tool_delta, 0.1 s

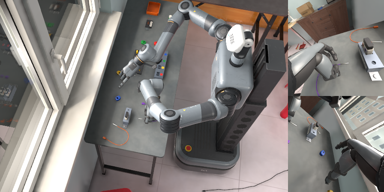R -59 1678 1049, -38 92 -2, -61 -27 -75, 71, tips 16 -13 122, 29 105 124, 6 44 75, -13 40 67. L 65 1757 848, -25 97 3, -14 -7 99, 3, tips 17 -32 108, 25 -60 109, 6 -44 75, -13 -40 67. Base. Camera 1776, 3 87 49, 100 -3 0

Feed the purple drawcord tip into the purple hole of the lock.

R500500500500500500501t500500500i500500500m500500500r500500500 L504499504500500501499t500500500i500500500m500500501r500500501 B500500500
